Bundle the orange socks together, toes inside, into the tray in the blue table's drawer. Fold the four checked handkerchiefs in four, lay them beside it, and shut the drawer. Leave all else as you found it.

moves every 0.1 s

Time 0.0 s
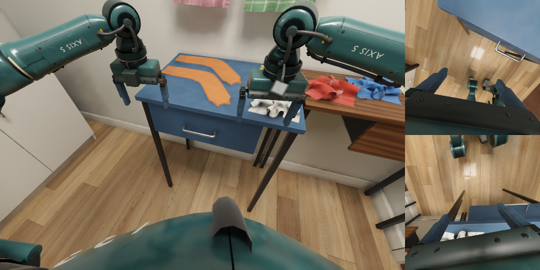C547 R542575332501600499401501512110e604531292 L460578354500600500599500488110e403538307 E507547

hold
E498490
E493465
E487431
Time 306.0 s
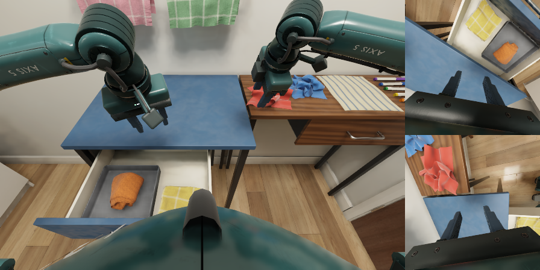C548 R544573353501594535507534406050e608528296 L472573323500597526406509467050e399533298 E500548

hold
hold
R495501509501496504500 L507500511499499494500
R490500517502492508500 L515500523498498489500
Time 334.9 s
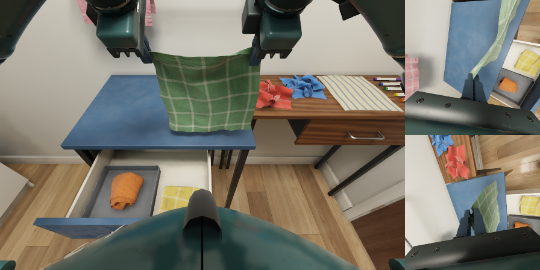C548 R529540339500585553500553415008e593532306 L473540339500585553500553415002e409532305 E500548

R500503500e502499499 L500501500
R499507500e505498497 L500503500e495496498
R499511500499500501500e508496496 L500506500e494495496
R500515501e510495494 L500507500499501500500e495497497
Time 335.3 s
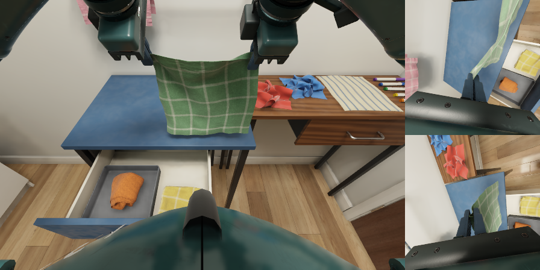C548 R529542339500585553500553415008e595531305 L473541340500585553500553415002e408531304 E500548

R500517501e510495494 L501509501e495498497
R500519502499500500500e509496495 L500511503498500500500e494497496
R500517506498500500500e507495495 L500513506e494497497
R500516511e506493496 L500513510e495495496
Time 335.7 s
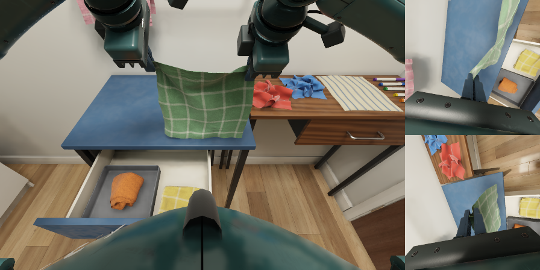C548 R529550341500586551500551414008e598529303 L473546341500586551500551414002e406530303 E500548

R500514516499500500500e503494497 L500514516499500500500e495495497
R500513518499499500500e501499499 L500513519e498499499
R500514518 L501514518499500499500e501504501
R500515517499500500500 L501514517498500500500
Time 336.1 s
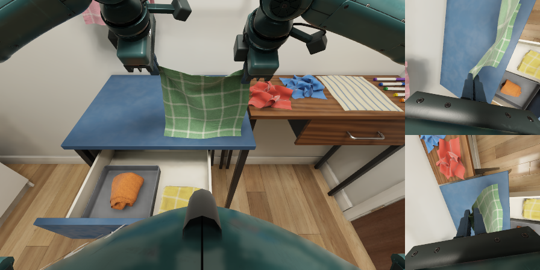C548 R529556348500587550500550413008e599528302 L473551348500586550500550414002e405530302 E500548

R499514516499500500500 L500514516
R499515516499500500500 L500515516499500500500
R500515516499500500500 L500515516
R500515516 L500515516499500500500
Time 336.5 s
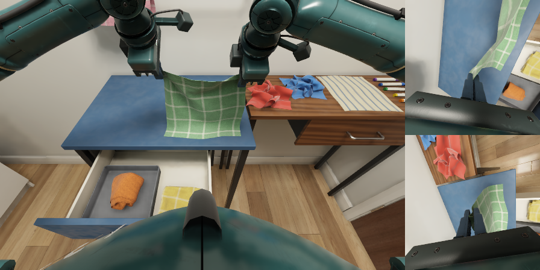C548 R529562355500588548500548412008e597532303 L473558354500587549500549413002e406533303 E500548

R500514516499500500500 L500514516499500500500
R499515516 L500515516
R499514516499500500500 L500514517499500500500
R500513516499500500500 L500514517
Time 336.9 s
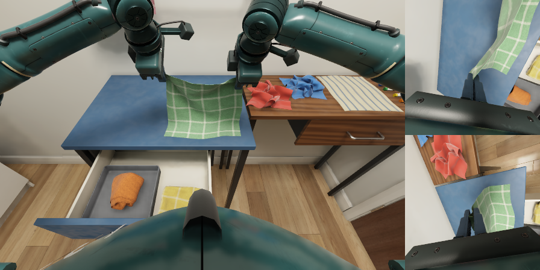C548 R528568361500588547500547412008e595535305 L473564361500588547500547412002e408536304 E500548

R501513517498500500500e493511504 L501513516499500500500
R500513517e493510504 L500513517498500500500
R499513517499500500500 L500513517
R500512517499500500500 L500513518499500499500
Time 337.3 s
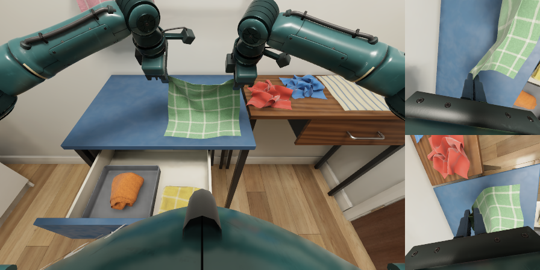C548 R529573368500589545500545411008e592538306 L473569368500589545500545411002e411538306 E500548

R499513517 L500512517499500500500
R500513517499500500500 L500512517498500500500
R500511516498500500500 L500511515
R500508513 L501509514499500500500
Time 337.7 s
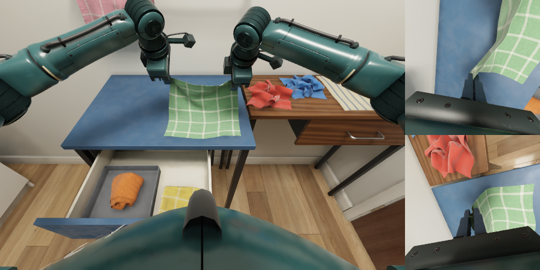C548 R529579375500590543500543410008e588540308 L473574375500590543500543410002e415540307 E500548

R500506509 L500506510499500500500
R500504506 L500504506
R500502503 L500502503
R500501501
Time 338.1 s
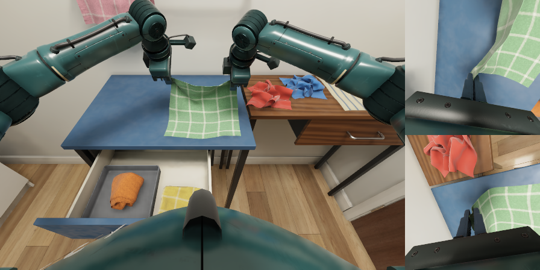C548 R528580378500590543500543410008e587541309 L473576378500591542500542409002e417541308 E500548

L500500500
hold
hold
R500501499 L500501498
R500502497 L499503495
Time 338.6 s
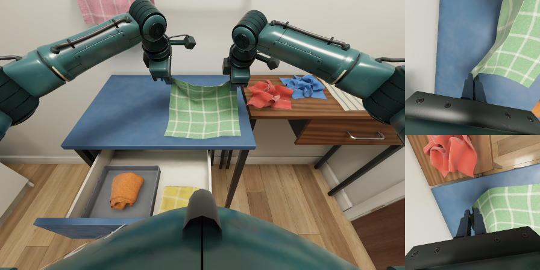C548 R528581378500590543500543410008e587541309 L473577378500591542500542409002e417541308 E500548

R501504494 L499505492
R501506491 L499507489501500500500
R501507489 L499509486
R501507487501500500500 L499510484501500500500
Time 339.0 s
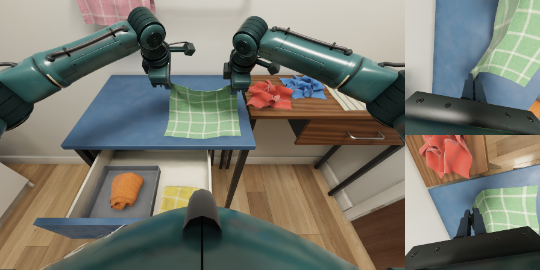C548 R529583375500590543500543410008e589542308 L473579374500590544500544410002e413543306 E500548

R501507486502500500500 L499509482501500500500
R500508485502500500500 L499508481502500500500
R500508485503500500500 L499508481503500500500
R500507485503500500500 L500509482503500500500
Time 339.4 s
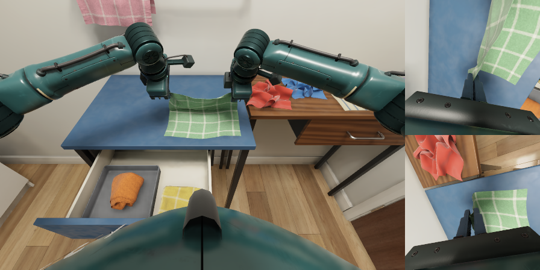C548 R529586369500589546500546411008e593545306 L472583366500588547500547412002e408546304 E500548

R501507485503500500500 L500509482502500500500
R501509485503500500500 L500510482502500500500
R500509486503500500500 L500512483502500500500
R500509486502500500500 L500513483503500500500
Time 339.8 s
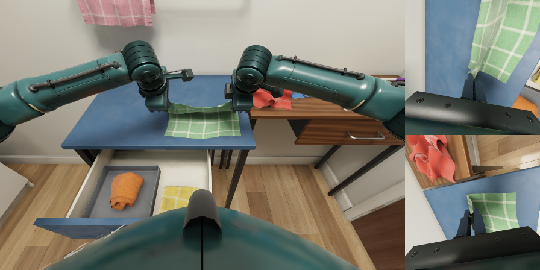C548 R529589363500587550500550413008e597547303 L472587359500587550500550413002e404549301 E500548

R500510486502500500500 L500513484503500500500
R500511487503500500500 L500513485503500500500
R500511489503500500500e506503496 L500514486502500500500
R500512490503500500500 L500515487502500500500
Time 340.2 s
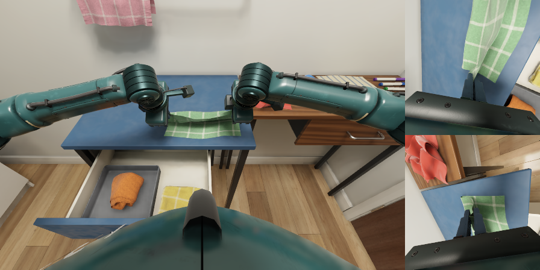C548 R529594357500585553500553415008e599549301 L472593352500584554500554416002e402552299 E500548

R499511491503500500500 L500514489503500500500
R500510492502500500500 L500513492503500500500
R500506495502500500500 L500510494
R500505497 L500506496501500500500
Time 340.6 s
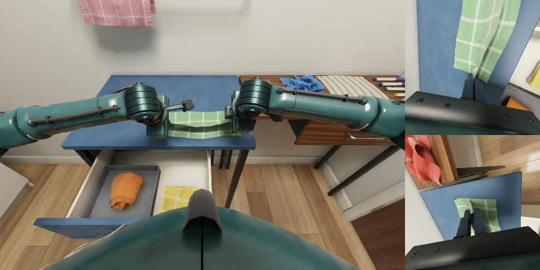C548 R529598354500583556500556417008e601551300 L472598348500582557500557418002e400555297 E500548

L500503498
hold
hold
hold
R500500498501500500522 L500500499500499500528
